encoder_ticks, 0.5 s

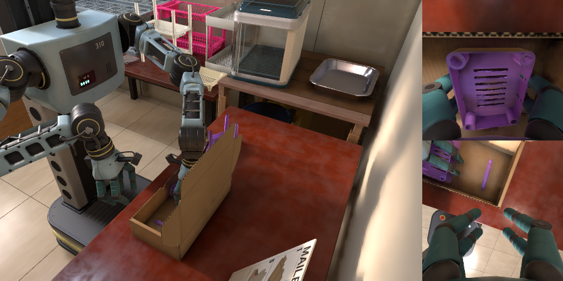R joints 46 66 -44 129 72 -93 123, 419 -238 762, 20 7 -98, 34 -94 0, 34, tips 19 -25 131, 19 25 131, -19 25 131, -19 -25 131. L joints 73 -3 -91 54 77 -80 -32, 508 -48 630, -1 0 -100, 0 100 0, 82, tips 18 48 130, 19 -50 130, -19 -51 131, -19 48 131. Torso joints 502. Base. Camera 868 -600 1352, -38 70 -61, 87 49 2
2570,2797,1542,3511,2868,986,3453,34,19,-25,131,19,25,131,-19,25,131,-19,-25,131,2878,2014,1014,2667,2919,1132,1689,82,18,48,130,19,-50,130,-19,-51,131,-19,48,131,502,0,0,2048

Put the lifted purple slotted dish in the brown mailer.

2570,2797,1542,3510,2869,986,3453,34,19,-26,131,19,25,131,-19,25,131,-19,-25,131,2875,2018,1014,2671,2915,1138,1690,92,18,54,130,19,-54,130,-19,-54,131,-19,52,131,502,0,0,2048
